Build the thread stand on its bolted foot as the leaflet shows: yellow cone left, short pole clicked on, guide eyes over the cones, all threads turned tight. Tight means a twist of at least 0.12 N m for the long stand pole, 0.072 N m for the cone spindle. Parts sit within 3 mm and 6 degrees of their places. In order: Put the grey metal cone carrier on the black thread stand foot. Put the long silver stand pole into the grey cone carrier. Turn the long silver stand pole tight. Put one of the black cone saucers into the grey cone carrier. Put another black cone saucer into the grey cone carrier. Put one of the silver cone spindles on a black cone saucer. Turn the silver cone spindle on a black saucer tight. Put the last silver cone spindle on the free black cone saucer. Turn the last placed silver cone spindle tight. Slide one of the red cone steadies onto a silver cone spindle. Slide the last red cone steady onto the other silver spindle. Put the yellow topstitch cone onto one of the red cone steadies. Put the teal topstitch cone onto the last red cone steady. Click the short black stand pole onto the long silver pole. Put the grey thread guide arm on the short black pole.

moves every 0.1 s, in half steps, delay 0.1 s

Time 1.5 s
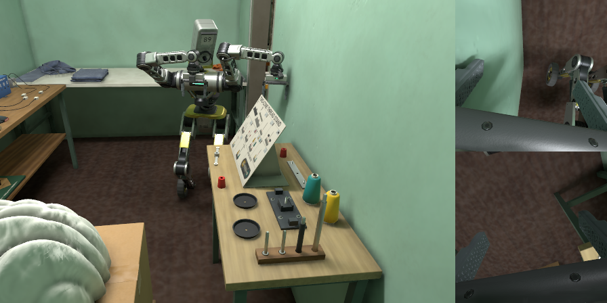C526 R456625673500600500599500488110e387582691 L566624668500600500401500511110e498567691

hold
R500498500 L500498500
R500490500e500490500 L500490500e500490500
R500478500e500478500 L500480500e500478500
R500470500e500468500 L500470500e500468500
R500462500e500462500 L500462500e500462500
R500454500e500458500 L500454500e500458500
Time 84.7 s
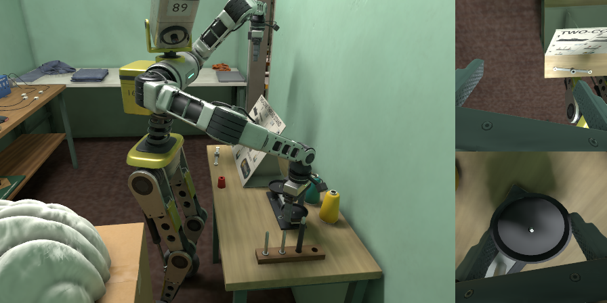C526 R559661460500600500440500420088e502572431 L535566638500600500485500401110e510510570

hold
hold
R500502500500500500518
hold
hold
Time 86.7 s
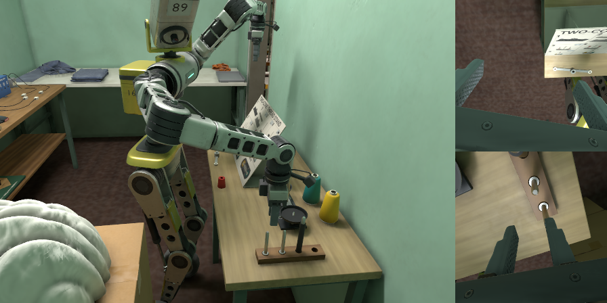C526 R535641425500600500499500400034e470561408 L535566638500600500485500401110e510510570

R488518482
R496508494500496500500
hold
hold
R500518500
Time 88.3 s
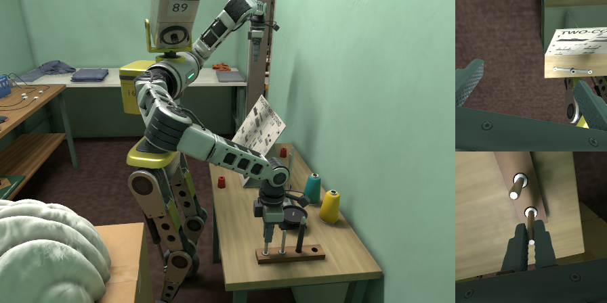C526 R532653421500600500506500400009e470565408 L535566638500600500485500401110e510510570

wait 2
R500494500
R500482500
R503464503500496500500
R506448507500488500500
R512448518500478500500
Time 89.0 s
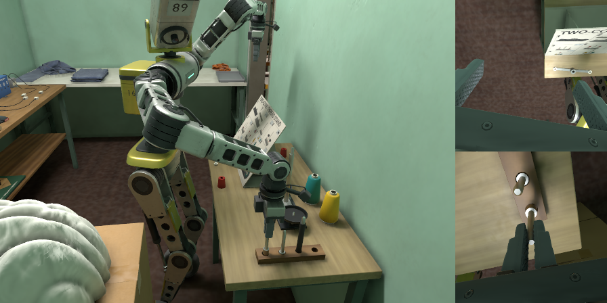C526 R533648422500600500509500400009e469564407 L535566638500600500485500401110e510510570

R522458534500470500500
R530470548499466502500
R534478552500466500500
R536486553500466500500
R536490553500464500500
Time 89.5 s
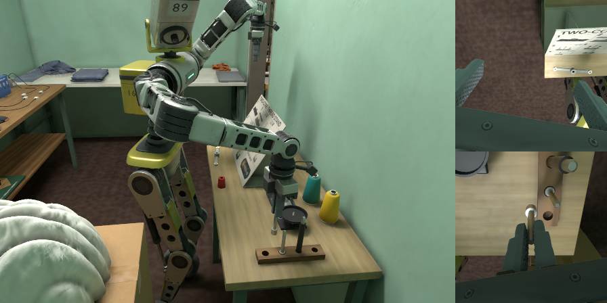C526 R540639433500600500537500407009e474561409 L536566638500600500485500401110e510510570

R536492553500464500500e544492524
R536492553500466500500e544492525
R536492553501466498500e546494531
R536494553500464500500 Le497508501
R535494550500466500500
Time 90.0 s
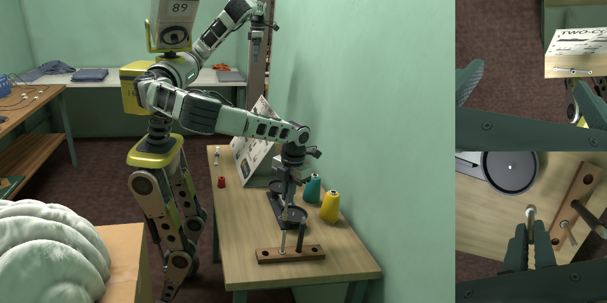C526 R550637447500600500566500425009e487559417 L535566637500600500485500401110e510510570

R533498549501468498500
R525504539500474500500
R519502526500482500500
R510502513
hold
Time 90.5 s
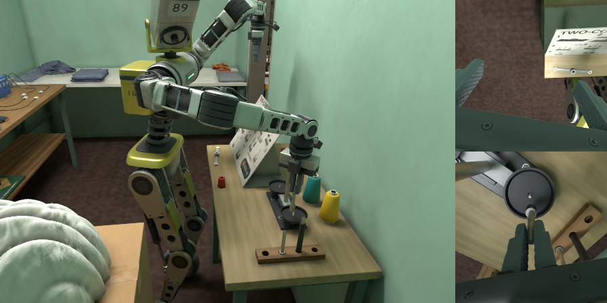C526 R557637458500600500582500443009e496559424 L536566638500600500485500401110e510510570

R500500500500498500500
hold
R500500500500500500500
R503502503
R510504511
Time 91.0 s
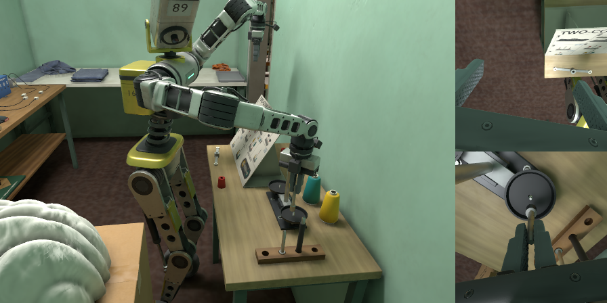C526 R557637458500600500583500444009e497559425 L536566638500600500485500401110e510510570

R512508514
R509514510
R505518504
R502518501
R500518500
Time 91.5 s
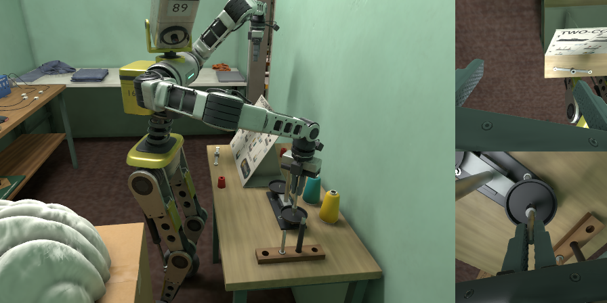C526 R559640460500600500582500443009e500561427 L535566638500600500485500401110e510510570

R500520500
R500516500
hold
R500504500
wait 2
R500504500500544500500
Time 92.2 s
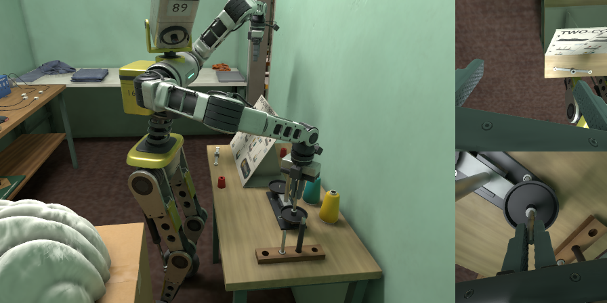C526 R559644460500600500582500443009e500563428 L535566638500600500485500401110e510510570

R500504500500590500500
R500504500500606500500
R500504500500606500500
R500504500500606500500
R499504502500608500500
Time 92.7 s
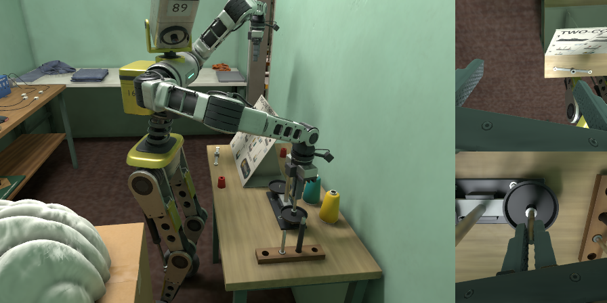C526 R559644460500600500524500403009e500563428 L535566638500600500485500401110e510510570

R499504502500608500500e501492503
R499504502500608500500
R499504502500608500500
R499504502500606500500
R501504503500606500500
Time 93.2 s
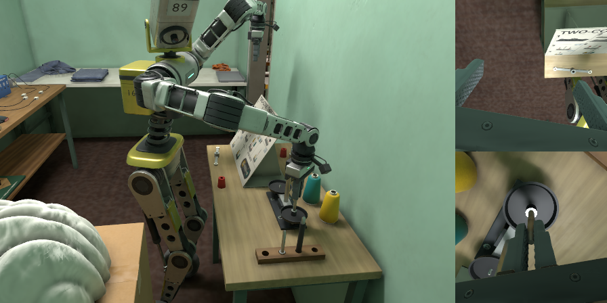C526 R559644460500600500431500428009e500562428 L535566638500600500485500401110e510510570

R500504504500608500500
R500504504500608500500e506490507
R500504504500606500500
R500504504500606500500
R503504503500600500511
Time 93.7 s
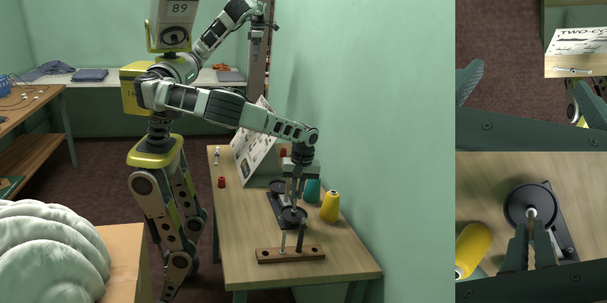C526 R559644460500600500402500519009e501560429 L535566638500600500485500401110e510510570

R503504503500562500500
R500502500500516500500
R498500499500462500500
R500500500500420500500
R500500500500404500500
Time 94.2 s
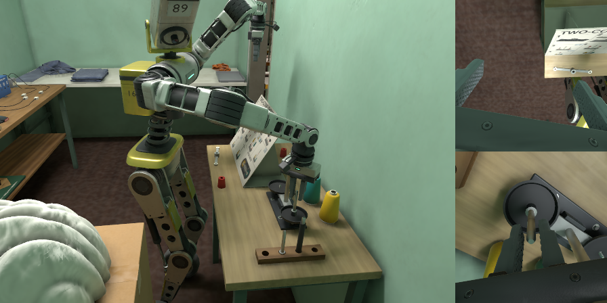C526 R559644460500600500414500551020e501560429 L535566638500600500485500401110e510510570

R500500500500402500500
R500500500500400500500
R500500500500400500500
R500500500500400500500e500500500
R500500500500400500500
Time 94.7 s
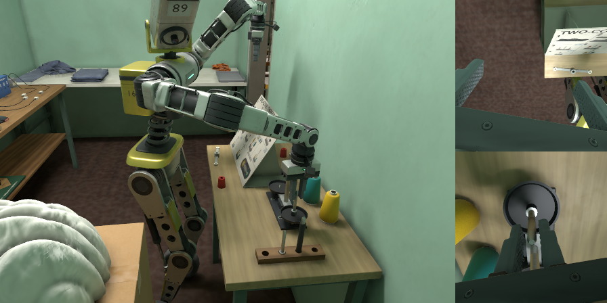C526 R559644460500600500408500462020e500562428 L535566638500600500485500401110e510510570

R500500500500402500500
R500502500500402500500
R500500500500400500500
R500500500500400500500
R500500500500400500500e498500499
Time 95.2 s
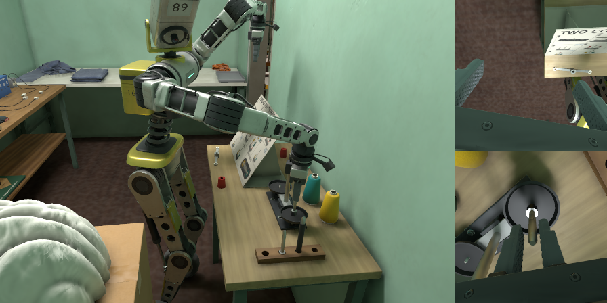C526 R559644460500600500476500403020e500563428 L535566638500600500485500401110e510510570

R500500500500400500500
R500500500500402500500
R500500500500402500500
R500500500500400500500
R500500500500400500500
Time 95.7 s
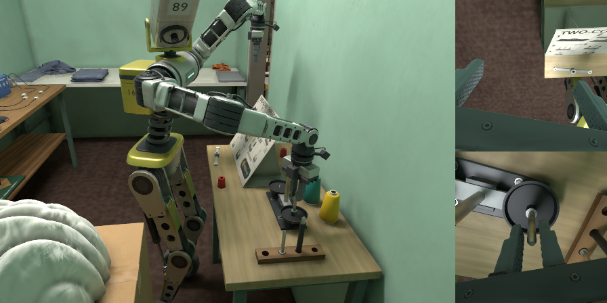C526 R559644460500600500564500424020e500564428 L535566638500600500485500401110e510509570

R500500500500400500500e502498501
R500500500500408500500
R500500500500442500500
R500500500
hold
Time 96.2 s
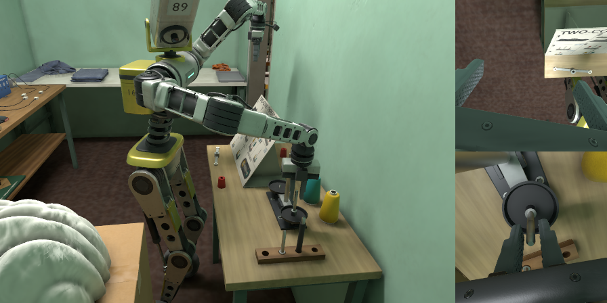C526 R559644460500600500600500495020e500564428 L535566638500600500485500401110e510509570

R500500500500500500480
R500500500
hold
hold
R502500501500508500500
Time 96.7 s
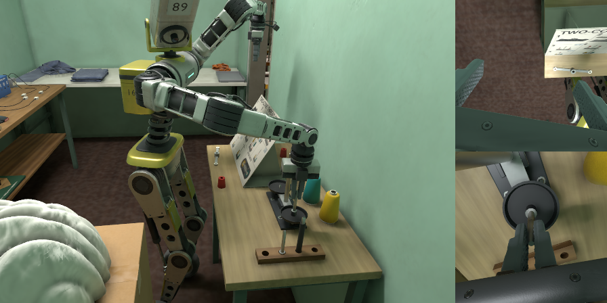C526 R559644460500600500600500496009e500564428 L535566638500600500485500401110e510509570

R502500501500542500500
R502500501500580500500
R500500500500596500500
R500500500500598500500e502494501
R500500500500600500500
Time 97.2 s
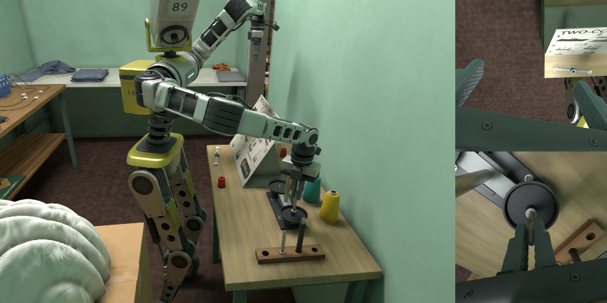C526 R559644460500600500581500441009e500564428 L535566638500600500485500401110e510509570

R500500500500600500500
R500500500500600500500
R500500500500600500500
R499500502500598500500e503492503 Le500502500
R499500502500598500500
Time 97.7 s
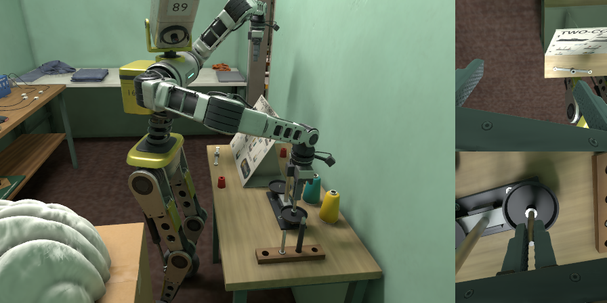C526 R559644460500600500499500400009e500564428 L535566638500600500485500401110e510510570

R499500502500600500500
R499500502500600500500
R499500502500598500500
R501500503500600500500
R500500504500600500500e503494503
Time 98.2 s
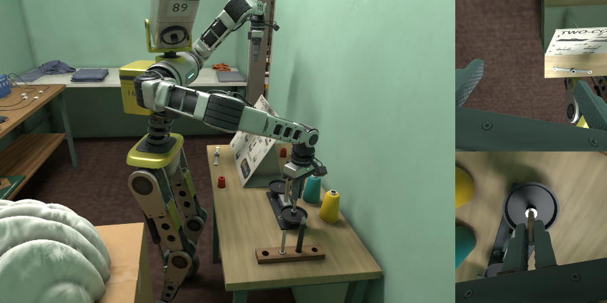C526 R559644460500600500419500442009e500562428 L535566637500600500485500401110e510510570

R500500504498598499500
R500500504500598500500
R500500504500600500500
R502500505500600500500e504490506
R503500503500592500511
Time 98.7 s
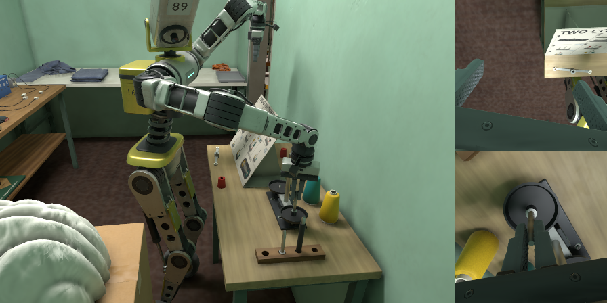C526 R559644460500600500405500532009e500561428 L535566637500600500485500401110e510509570

R503500503500556500500
R500502500500520500500
hold
hold
hold
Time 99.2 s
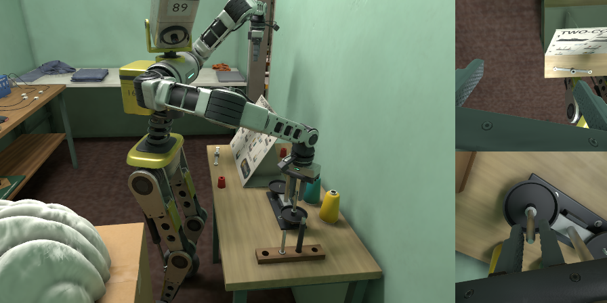C526 R559644460500600500422500562020e501560429 L535566638500600500485500401110e510510570

R500500500500458500500
R500500500500416500500
R500500500500402500500
R500498500500400500500
R500500500500400500500
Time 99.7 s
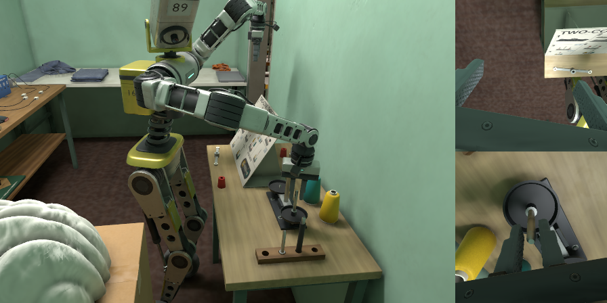C526 R559644460500600500400500508020e501561429 L535566638500600500485500401110e510510570

R500500500500400500500
R500500500500402500500e500500500
R500500500500402500500
R500500500500400500500
R500500500500400500500
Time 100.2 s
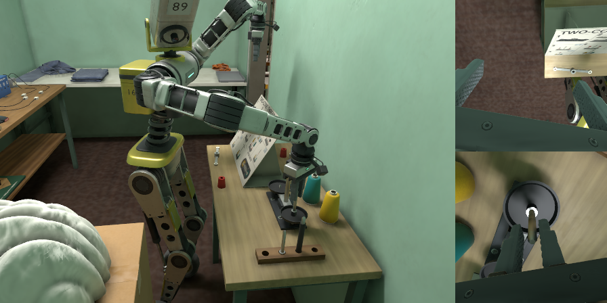C526 R559644460500600500435500424020e500562428 L535566638500600500485500401110e510509570

R500500500500400500500
R500500500500400500500
R500500500500402500500e500498500 Le500502500
R500500500500402500500
R500500500500400500500
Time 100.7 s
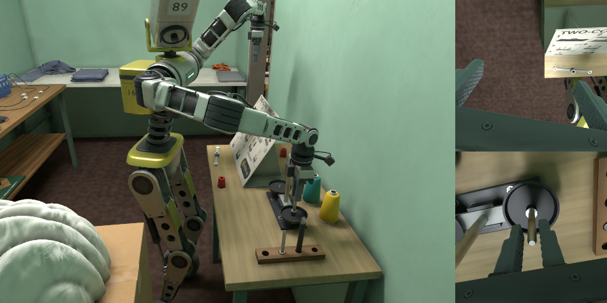C526 R559644460500600500523500403020e500563428 L535566638500600500485500401110e510510570

R500500500500400500500
R500500500500400500500
R500500500500400500500
R501500498500402500500
R500500500500408500500
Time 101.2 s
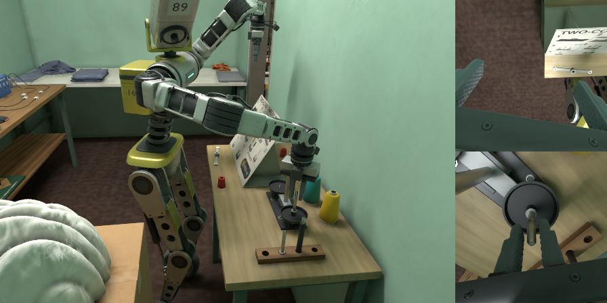C526 R559644460500600500592500462020e500564428 L535566638500600500485500401110e510510570

R500500500500442500500e502496501
hold
hold
R500500500500500500480
hold
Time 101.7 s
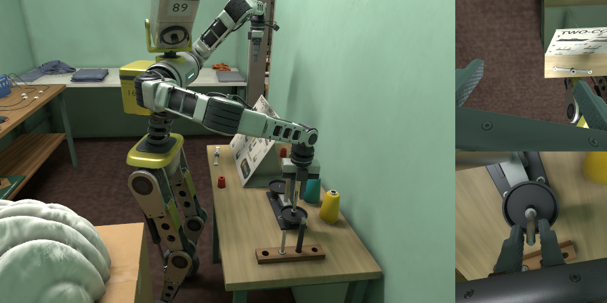C526 R559644460500600500600500496018e500564428 L535566638500600500485500401110e510510570

hold
hold
R502500501500508500500
R502500501500542500500
R502500501500578500500
R502500501500596500500
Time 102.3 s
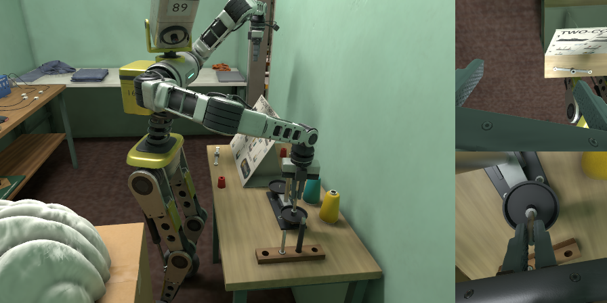C526 R559644460500600500598500482009e500564428 L535566638500600500485500401110e510510570

R500500500500600500500
R500500500500600500500e502496501
R500500500500598500500
R500500500500598500500
R499500502500600500500
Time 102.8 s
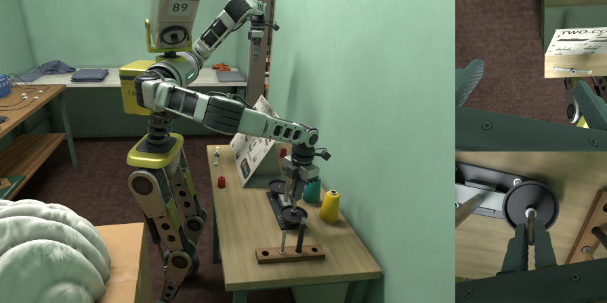C526 R559644460500600500545500411009e500564428 L535566638500600500485500401110e510510570

R499500502500600500500e503492503 Le500500500
R499500502500600500500
R499500502500600500500
R499500502500600500500
R501500503500598500500
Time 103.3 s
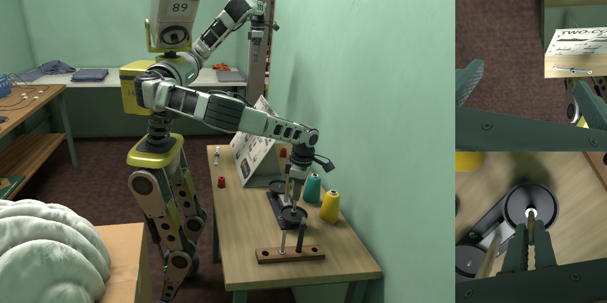C526 R559644460500600500454500411009e500563428 L535566637500600500485500401110e510510570

R501500503500598500500
R501500503498600499500e506490507
R501500503498600499500
R501500503500598500500
R501500503500598500500
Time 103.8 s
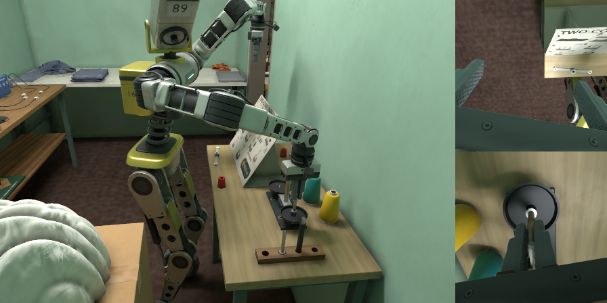C526 R559644460500600500401500485009e501561429 L535566637500600500485500401110e510510570

R503500503500600500500
R503500503500592500511
R503500503500558500500
hold
hold
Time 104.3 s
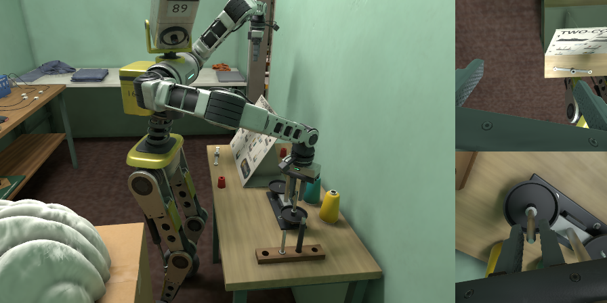C526 R559644460500600500421500561020e501561429 L535566638500600500485500401110e510510570

R498500499500492500500
R498500499500458500500
R500500500500422500500
R500500500500404500500e500500500
R500500500500400500500
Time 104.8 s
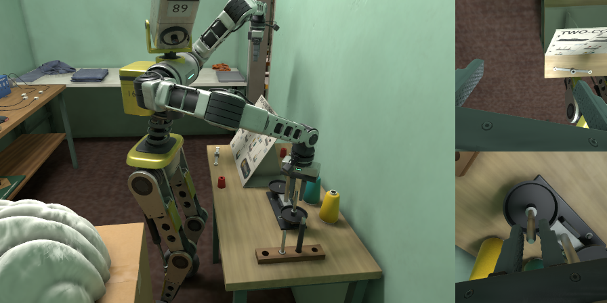C526 R559644460500600500407500536020e501561429 L535566638500600500485500401110e510510570

R500500500500400500500
R500502500500400500500
R500500500500400500500
R500500500500402500500
R500500500500402500500
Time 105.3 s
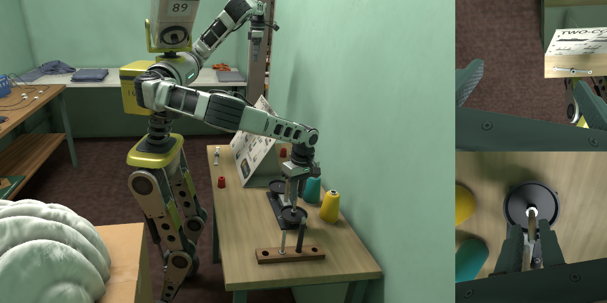C526 R559644460500600500416500445020e500562428 L535566638500600500485500401110e510510570

R500500500500400500500e498498499
R500500500500400500500
R500500500500400500500
R500500500500400500500
R500500500500402500500
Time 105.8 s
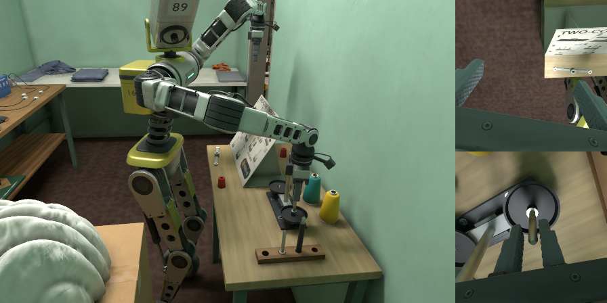C526 R559644460500600500495500400020e500563428 L535566638500600500485500401110e510510570

R500500500500402500500
R500500500500400500500
R500500500500400500500e504500502
R500500500500400500500
R500500500500400500500
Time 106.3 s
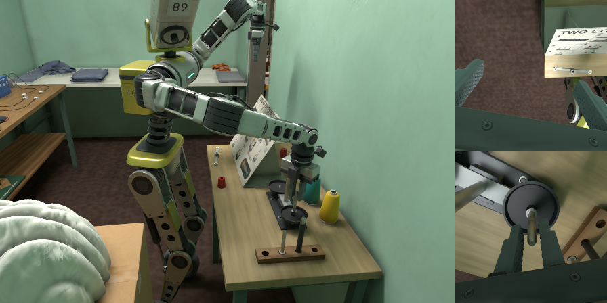C526 R559645460500600500578500437020e500564428 L535566638500600500485500401110e510510570

R501500498500408500500
R501500498500444500500
R500500500499480502500
hold
R499500502500500500480
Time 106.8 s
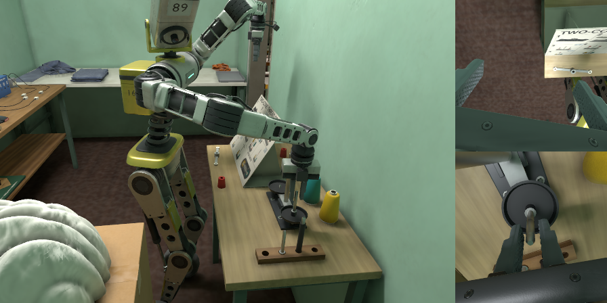C526 R559644460500600499600500496020e500565428 L535566638500600500485500401110e510510570

R500500500
hold
hold
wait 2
R501500498500542500500
R503500499500584500500e502490501
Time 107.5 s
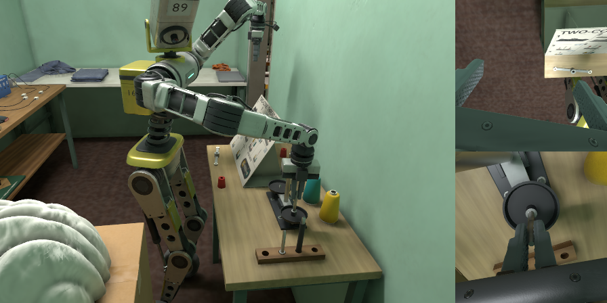C526 R559644460500600499600500496009e500565428 L535566638500600500485500401110e510510570

R501500498500600500500
R500500500500600500500
R500500500500600500500
R500500500500598500500
R500500500500598500500
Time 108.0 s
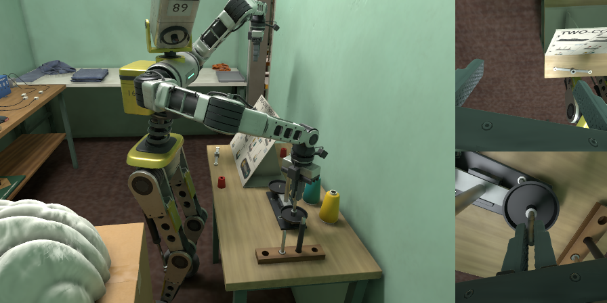C526 R559645460500600500561500420009e500564428 L536566638500600500485500401110e510510570

R500500500500600500500
R499500502498600499500
R499500502498600499500e500488504
R499500502500598500500
R499500502500598500500
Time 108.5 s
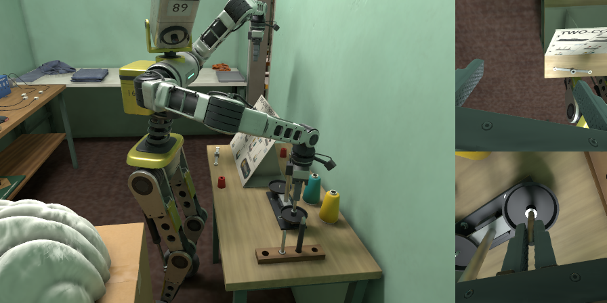C526 R559645460500600500471500404009e500563428 L536566637500600500485500401110e510510570

R498500504500600500500
R498500504498600499500
R500500504498598499500
R500500504500598500500
R500500504500600500500e501492503
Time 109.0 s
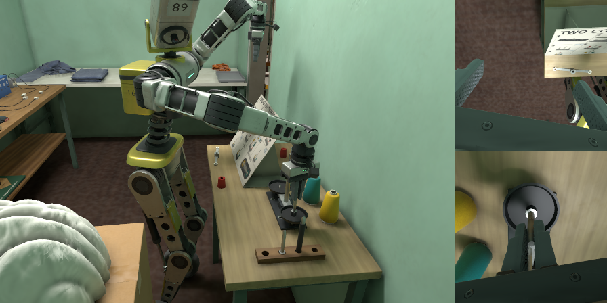C526 R559645460500600500406500467009e500562428 L535566637500600500485500401110e510510570

R500498504500600500500
R502498505500598500500
R502498505500592500511
R502498505500558500500
hold
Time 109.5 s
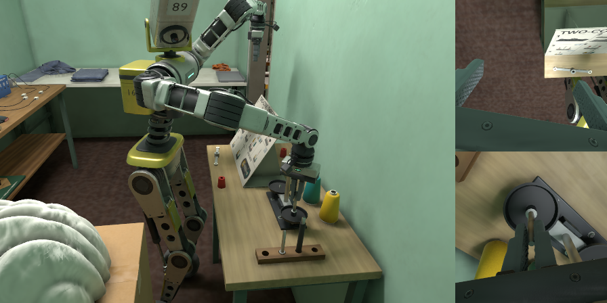C526 R559645460500600500417500555014e501561429 L535566637500600500485500401110e510510570

hold
R501500498500492500500
R500500500500458500500
R500502500500422500500
R500502500500404500500e498500499
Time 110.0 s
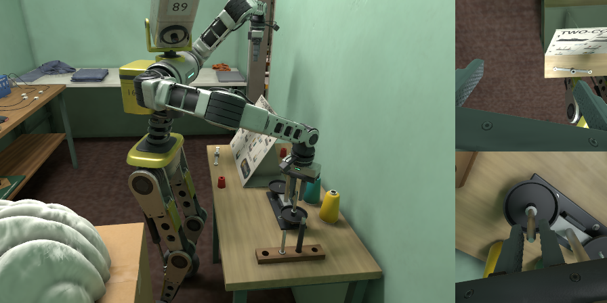C526 R559644460500600500414500551020e501561429 L535566638500600500485500401110e510510570

R500500500500400500500
R500498500500400500500
R498500499500400500500
R500500500500400500500
R500500500500402500500
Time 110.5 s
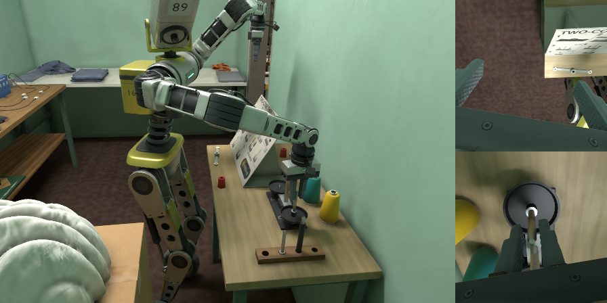C526 R559644460500600500408500462020e500562428 L535566638500600500485500401110e510510570

R500500500500402500500
R500500500500400500500e498500499
R501500498500400500500
R500500500500400500500
R500502500500400500500
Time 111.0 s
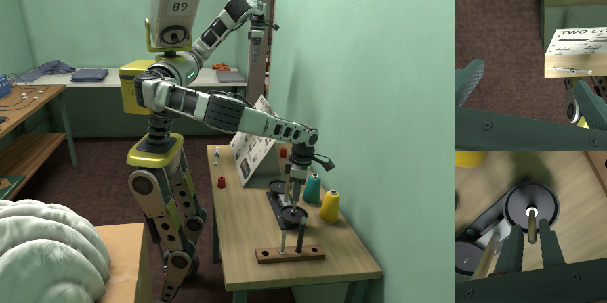C526 R559644460500600500476500403020e500563428 L535566638500600500485500401110e510510570

R500500500500402500500
R500500500500402500500e501498498
R500500500500400500500
R502500501500400500500
R500500500500400500500
